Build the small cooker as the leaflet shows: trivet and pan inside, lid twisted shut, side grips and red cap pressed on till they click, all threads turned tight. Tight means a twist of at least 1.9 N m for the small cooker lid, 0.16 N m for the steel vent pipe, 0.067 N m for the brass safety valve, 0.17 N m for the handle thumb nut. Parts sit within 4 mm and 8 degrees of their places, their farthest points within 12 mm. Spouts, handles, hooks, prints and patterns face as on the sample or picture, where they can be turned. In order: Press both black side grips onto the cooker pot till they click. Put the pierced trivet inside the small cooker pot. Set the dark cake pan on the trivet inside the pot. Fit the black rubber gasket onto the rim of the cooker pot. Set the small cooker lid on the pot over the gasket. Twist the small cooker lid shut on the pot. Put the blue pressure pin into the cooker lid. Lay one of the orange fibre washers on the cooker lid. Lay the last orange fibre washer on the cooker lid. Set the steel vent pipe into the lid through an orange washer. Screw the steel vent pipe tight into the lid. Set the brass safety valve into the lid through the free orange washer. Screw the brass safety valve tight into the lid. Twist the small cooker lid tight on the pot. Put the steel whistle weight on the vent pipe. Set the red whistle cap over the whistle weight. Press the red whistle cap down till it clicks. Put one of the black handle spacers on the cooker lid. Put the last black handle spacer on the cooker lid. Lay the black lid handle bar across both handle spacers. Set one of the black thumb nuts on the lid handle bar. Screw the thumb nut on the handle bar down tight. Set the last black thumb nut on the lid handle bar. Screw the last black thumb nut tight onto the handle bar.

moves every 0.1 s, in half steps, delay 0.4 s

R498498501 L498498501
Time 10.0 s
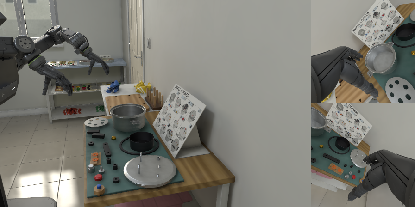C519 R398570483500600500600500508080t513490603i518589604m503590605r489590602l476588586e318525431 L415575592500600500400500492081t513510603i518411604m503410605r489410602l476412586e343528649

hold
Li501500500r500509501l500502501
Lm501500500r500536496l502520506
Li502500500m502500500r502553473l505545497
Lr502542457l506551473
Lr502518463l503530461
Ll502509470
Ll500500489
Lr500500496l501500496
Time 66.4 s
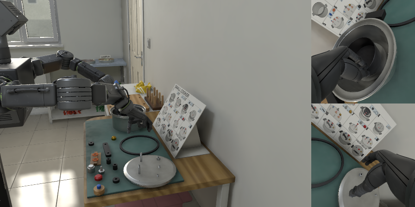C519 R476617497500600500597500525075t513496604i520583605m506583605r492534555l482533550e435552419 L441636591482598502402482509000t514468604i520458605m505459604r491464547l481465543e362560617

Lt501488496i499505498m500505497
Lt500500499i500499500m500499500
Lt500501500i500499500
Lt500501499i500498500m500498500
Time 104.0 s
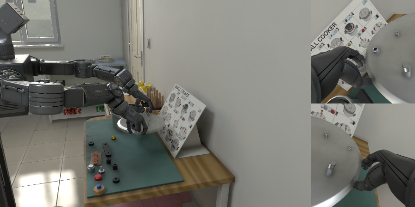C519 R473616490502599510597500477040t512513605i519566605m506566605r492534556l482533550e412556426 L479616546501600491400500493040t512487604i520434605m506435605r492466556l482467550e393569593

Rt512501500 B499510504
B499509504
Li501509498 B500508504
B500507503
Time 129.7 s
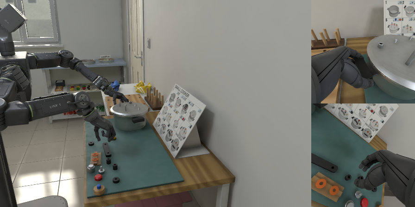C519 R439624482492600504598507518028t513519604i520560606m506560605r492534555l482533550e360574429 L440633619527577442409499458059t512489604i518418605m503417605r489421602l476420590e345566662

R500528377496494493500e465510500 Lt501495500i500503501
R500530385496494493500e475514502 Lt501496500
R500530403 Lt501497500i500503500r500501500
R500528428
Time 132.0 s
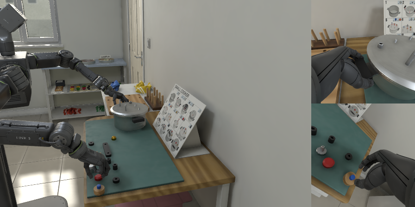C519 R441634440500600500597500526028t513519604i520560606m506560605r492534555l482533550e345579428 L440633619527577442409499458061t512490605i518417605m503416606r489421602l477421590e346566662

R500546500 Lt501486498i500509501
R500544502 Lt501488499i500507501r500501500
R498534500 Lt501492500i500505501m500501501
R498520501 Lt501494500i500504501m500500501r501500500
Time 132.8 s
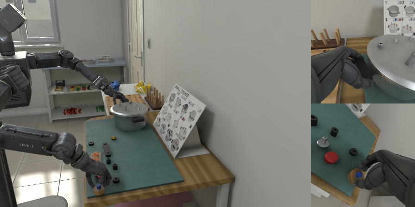C519 R442645440500600500597500526028t513519604i520560606m506560605r492534555l482533550e348579429 L440633619527577442409499458060t512490605i517417605m503417606r489420602l477421590e346566662

Ri500493500m500495500 Lt501485498i500511501m500503500r500502500
Rt500504500i500493499m500495500 Lt501484498m500503500
Rt500504500i500493499m500495500 Lt501487498i500508501
Ri500494500m500495500 Lt501490499i500506501m500501500
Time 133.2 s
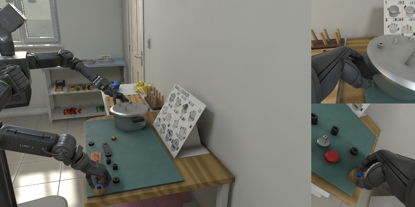C519 R441645440500600500597500526020t513522604i520555606m506556605r492534555l482533550e348579429 L440633619527577442409499458060t513490605i517418605m503417605r489420602l477421590e346566662

Rt500504500i500495500m500494500 Lt501493499i500505501r500501500
Rt500504500i500495500m500494500 Lt501495500i500504501m500499500
Rt500502499i499498499m499499499 Lt501496500i500503501
Rt500508498i499498499m499498498r500500499l500500499 Lt501496500r501500500
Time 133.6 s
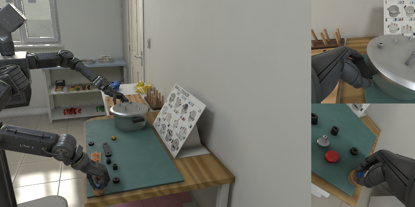C519 R441645440500600500597500526010t513526605i520547606m506550606r492534555l482533550e348579429 L440633619527577442409499458060t512490604i517418605m503417605r489420602l477421590e346566662

Rt501512496i499496498m499496497r500500497l500500498 Lt501497500i500503501
Rt501511497 Lt501494500i500506501m500501500
Rt501507498i499497499r500500498l501500498 Lt501489499i500509501m500502500r500501500
Rr500500498l501500498 Lt501486498i500510501m500503500r500502500
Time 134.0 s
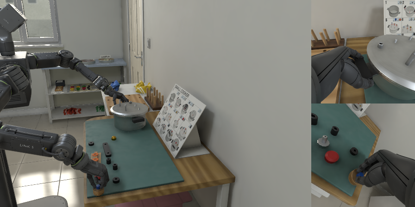C519 R441645440500600500597500526008t513526605i520545605m505549605r492534555l482533550e348579429 L440633619527577442409499458061t513490605i517417605m503416605r489420602l477421590e346566662

Rr500500498
Rr500500498l500500498 Lt501489499i500507501
Lt501492499i500505501m500501500
Rt500506498r500500498l500500498 Lt501494500i500504501m500500501
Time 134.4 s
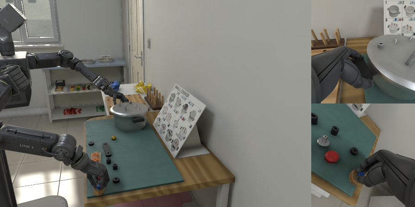C519 R441645440500600500597500526006t513528604i520545605m505549605r492534551l483533547e348579429 L440633619527577442409499458059t513489604i517418605m503417605r489420602l477421590e346566662

Lt500496500i500503501m500499500r501501500
R500486502e496504501
R499466504e492502500 Lt500497500i500503501r501500500
R500438516500496500500t500507498r499501499l500501499e492494498 Lt501493500i500506501m500501500r500501500
R500416535500490500500e495488497 Lt501488499i500509501m500502500r500502500
R502406560500486500500e503484497 Lt501485498i500511501m500503500
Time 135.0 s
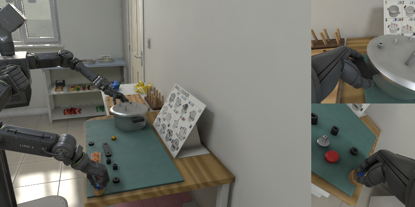C519 R442644440500600500597500526006t513528604i520545605m505549605r492533549l482533544e348579429 L440633619527577442409499458061t512490605i517417605m503416605r489420602l477421590e346566662

R503406583500484500500t500508497i499496498r500501499l500501499e513484497 Lr501503500
R506416600500482500500t500509497m500495498e527482498 Lt501488498i500507501
R507428612500482500500t500510497i499496498m500494498r500501499e539486501 Lt501491499i500506501m500501500r501502500
R507438621502482500500r500501500 Lt501493500i500504501m500500501
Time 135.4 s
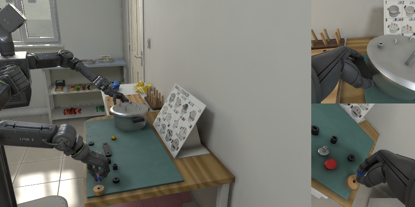C519 R442633445500600500596500530006t513528604i520545605m505549605r491534548l482534543e347578428 L440633619527577442409499458059t513490605i518418605m503417605r489421602l477421590e346566662

R508448625502484500500m500494497r500501500 Lt500495500m500499500
R507454627502484500500 Lt500496500i500503501r500501500
R509458629500484500500
R507462631500484500500 Lt501494500i499505501
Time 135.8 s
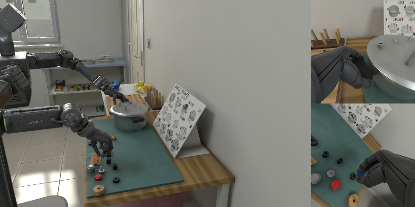C519 R444620463500600500592500539006t512528604i520545605m505549606r492535547l482535543e352576428 L440633619527577442409499458060t513490604i518417605m503417605r489421602l477421590e346566662

R507468631500484500500 Lt501490499i499508501m500502500r501502500
R508472633502484499500 Lt501487498i500510501m500503500
R508472633502484499500 Lt501486498r501503500
R508474633502486499500 Lt501488499i500507501
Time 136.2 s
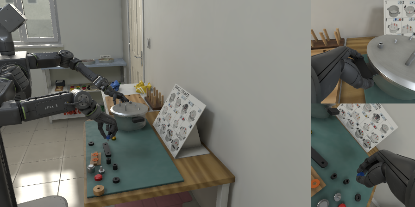C519 R446613484500600500588500547006t512528604i520545605m505549605r492536547l482535543e364570430 L440633619527577442409499458061t513490605i517417605m503416605r489421602l477421590e346566662

R506478633502486500500 Lt501491499i500505501m500500501
R508480635500486500500 Lt500493500i500504501r500502501
R508482635500484500500e599454576 Lt500495500i500503501m500499500
R508484635500484500500e595452586 Lt500496500r501501500
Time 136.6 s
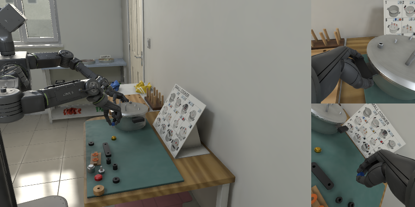C519 R447609507500600500584500555006t512528604i520545605m505549605r492536547l482535543e380564435 L440633619527577442409499458059t513490604i517418605m503417605r489421602l477421590e346566662

R508486633502486499500e587452594 Lr501499500
R508488633502486499500 Lt501491499i500507501m500501500r501500500
R508490633502486499500 Lt501486498i500510501m500503500r500502500
R508492635500486498500 Lt501484498i499511501
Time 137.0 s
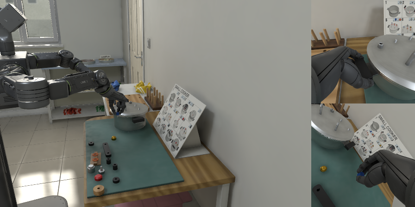C519 R449606529499600500578501562006t512528604i520545605m505549605r492536547l482535543e397556448 L440633619527577442409500458061t513491605i518417605m503416605r489421602l477421590e345566662

R508494635500486498500 Lt501486498i499508501
R508496635500486498500e552482621 Lt500489499i500506501m500501500
R510498634502486499500e543488623 Lt500492499i500505501
R510502634502484500500e536494627 Lt500494500i500504501m500499500r501501500
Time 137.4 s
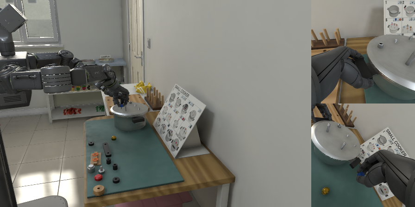C519 R451605552500600500573500568006t512528604i520545605m505549605r492536547l482535543e410550465 L440633619527577442409499458059t513490604i518418605m503417605r489421602l477421590e345567663

R510506634502484499500 Lt500495500i500503501
R510510634502486499500 Lt500496500m500499500
R508516631502486499500 Lt500497500i500503500r501500500
R510524625502488499500 Lt500492499i500506501m500501500r500501500
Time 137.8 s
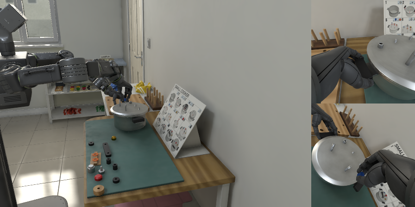C519 R453605575499600500567501574006t512528604i520545605m505549605r492536547l482535543e418548485 L440633619527577442409499458060t513490604i518417605m503417605r489421602l477421590e345567663

R508534615500490498500 Lt500487498i499508501m500502500
R508540590500492498500e492534603 Lt500485498i499510501m500503500r500502500
R505544559 Lt500487498i499508501
R503534530 Lt500490499i500506501m500501500
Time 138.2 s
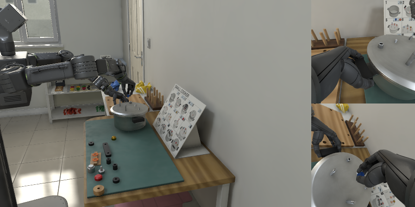C519 R455607597499600500561501580006t512528604i520545605m505549605r492536547l482535543e421551507 L440633620527577442409499458061t513491605i518418605m503416605r490421602l477421590e345566663

R502520511 Lt500493500i500504501m500500501
Lt500494500i500503501m500499500
Lt500495500r500501500
Lt500496500i500503501
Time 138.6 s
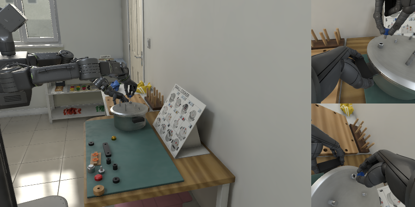C519 R456614610499600499558501582006t512528604i520545605m505549605r492536547l482535543e420556520 L440633620527577442409500458060t513490604i517418605m503417605r489421602l477421590e345567663

Lt500494500i499505501
Lt500489499i499508501m500502500
Lt500484498i499511501m500503500r501502500
R499500496 Lt500483497m500503500r501503500
R499500494 Lt500485498i500509501
Lt500488498i500507501m500501500
Lt499492499i500505501r500502500
Lt499494500i500504501m500500501
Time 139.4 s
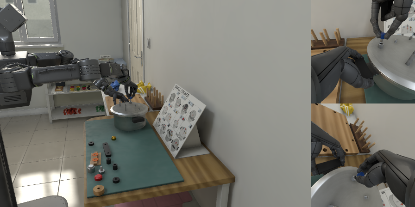C519 R456615610500600500558500582006t512528604i520545605m505549605r492536547l482535543e420556521 L440633620527577442409499458059t513490605i517418605m503417605r489421602l477421590e345566663

Lt499495500i500503501m500499501r501501500
Lt499496500m500499500
Li499503500r501500500
R496498499502500500500 Lt499491499i499507501m500501500r500501500
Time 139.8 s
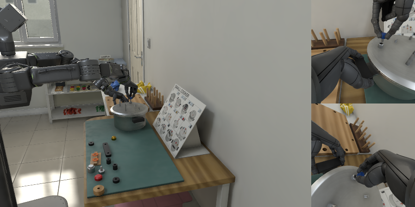C519 R456616610500600500558500582006t512528604i520545605m505549605r492536547l482535543e420556520 L440633620527577442409499458061t513491605i518417605m503416605r490421602l477421590e345566663

R496500501 Lt500485498i499510501m500503500r500502500
R496502501 Lt500482497i500511501m500504500r500503500
R496504499 Lt500485498i500510501m500503500
R498508500 Lt500488499i500507501m500501500
R499512498 Lt500491499i500505501r501502501
R499514498t500510497i499497499m500493497 Lt499493499i500504501m500499500r501501500
R497514497 Lt499495500i500503501
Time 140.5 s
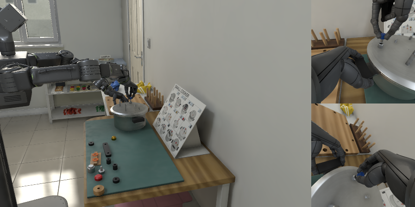C519 R456616610500600501558500582006t512528604i520545605m505549605r492536547l482535543e420557520 L440633620527577441409499458059t513490604i518418605m503417605r489422602l477421590e345566663

R497512497t500508497m500494497 Lt499496500i500503501m500499500r501500500
R496508499t500503499i500499499m500498499 Lt500497500i500502501
Rt500499500i500500499m500501500 Lt500494500i500505501r500501500
Rt500499500i500501500m500501500 Lt500490499i499508501m500502500
